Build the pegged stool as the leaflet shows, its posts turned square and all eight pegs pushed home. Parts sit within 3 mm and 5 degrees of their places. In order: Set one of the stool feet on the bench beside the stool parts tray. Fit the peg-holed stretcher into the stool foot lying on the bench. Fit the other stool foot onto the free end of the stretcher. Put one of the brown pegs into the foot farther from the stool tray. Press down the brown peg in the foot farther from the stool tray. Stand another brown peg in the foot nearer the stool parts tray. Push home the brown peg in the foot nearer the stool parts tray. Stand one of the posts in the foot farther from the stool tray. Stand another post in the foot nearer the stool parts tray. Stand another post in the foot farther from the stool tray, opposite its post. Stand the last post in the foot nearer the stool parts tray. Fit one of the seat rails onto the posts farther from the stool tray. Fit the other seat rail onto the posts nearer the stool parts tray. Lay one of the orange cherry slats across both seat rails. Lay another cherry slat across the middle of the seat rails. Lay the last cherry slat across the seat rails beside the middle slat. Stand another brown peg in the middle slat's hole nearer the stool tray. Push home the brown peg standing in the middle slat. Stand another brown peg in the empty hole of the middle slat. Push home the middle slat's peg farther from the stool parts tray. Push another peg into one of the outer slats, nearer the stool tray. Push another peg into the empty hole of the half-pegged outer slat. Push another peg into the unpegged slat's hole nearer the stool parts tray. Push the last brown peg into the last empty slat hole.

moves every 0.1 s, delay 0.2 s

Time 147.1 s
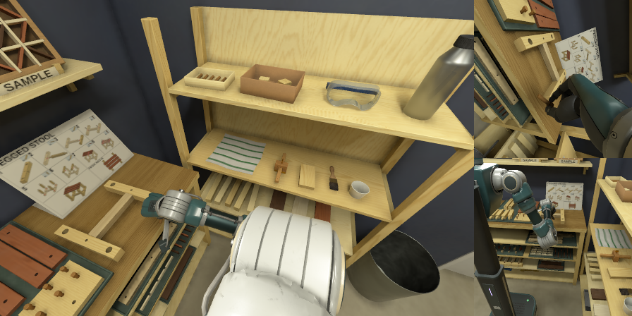C544 R431654340500589545400496508002t515535624i516559626m507544567r490541560l479540554e534631303 E432544

Rt501507498i501492497m500500498
Rt500505499i501493498m499500500
Rm500500502r500499501l500500501
Rt500506498r500499502
Rt501507498m500499502l500499502
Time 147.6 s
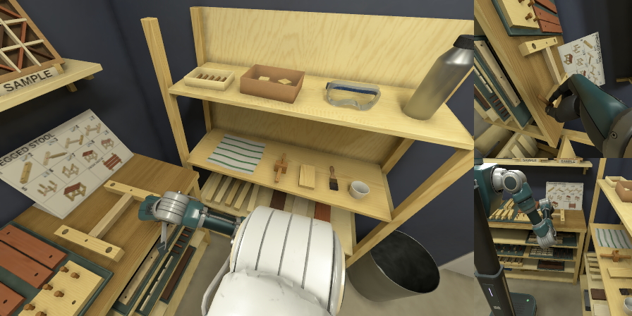C544 R430654338500589545400497506003t515534625i516558627m506544565r490542558l478541553e533632302 E432544

R501499498
hold
hold
R501500498
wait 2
B501500500
